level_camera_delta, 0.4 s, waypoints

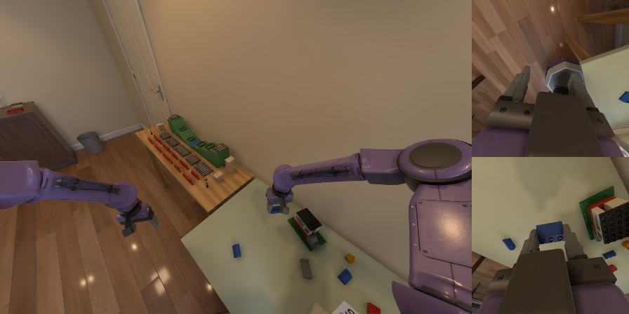R 174 624 379, 0 100 1, 99 0 13, 46. L -369 628 301, 0 100 0, 98 0 20, 73. Base. Camera 769, 0 65 76, 100 0 0

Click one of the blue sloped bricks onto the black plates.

R574504503500574500490 L500500500 B500500500
